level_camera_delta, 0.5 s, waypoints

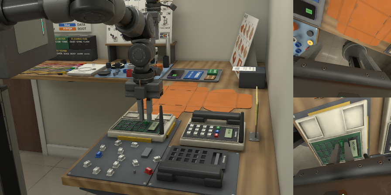R -21 390 977, 0 100 0, 95 0 -30, 14. L 27 211 1455, 0 100 0, -15 0 -99, 110. Base. Camera 1240, -1 31 95, 100 5 0

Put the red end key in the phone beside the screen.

R505480422501575500500 L500500500 B500500500
